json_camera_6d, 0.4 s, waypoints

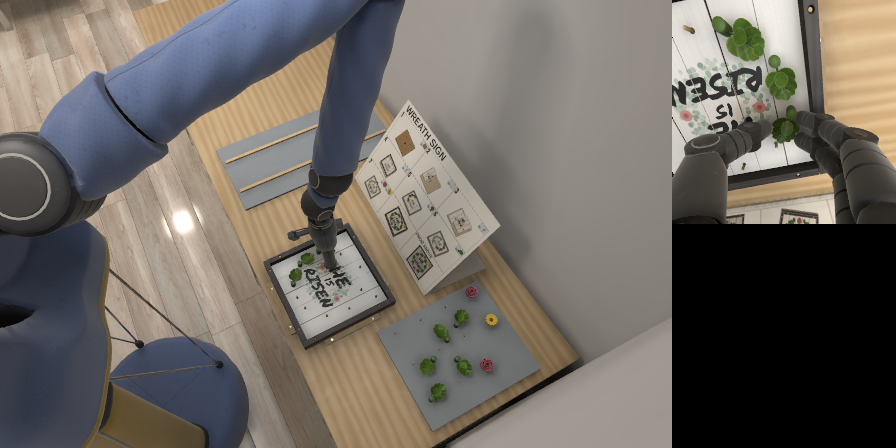R -25 69 1278, 5 44 90, -23 -87 44, 27, tips 0 -26 177, 15 23 178, -15 25 178. Base. Camera 1187, -2 -50 -87
{"arm": {"position": [-0.025, 0.069, 1.278], "rotation": [-0.971, 0.232, -0.058, -0.233, -0.868, 0.439], "gripper": 0.027, "thumb": [0.000, -0.026, 0.177], "index": [0.015, 0.023, 0.178], "middle": [-0.015, 0.025, 0.178]}, "base": [0.000, 0.000, 0.000]}

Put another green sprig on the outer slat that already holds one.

{"arm": {"position": [-0.025, 0.069, 1.278], "rotation": [-0.971, 0.234, -0.059, -0.236, -0.868, 0.438], "gripper": 0.035, "thumb": [0.000, -0.028, 0.177], "index": [0.015, 0.028, 0.178], "middle": [-0.015, 0.028, 0.178]}, "base": [0.000, 0.000, -0.001]}
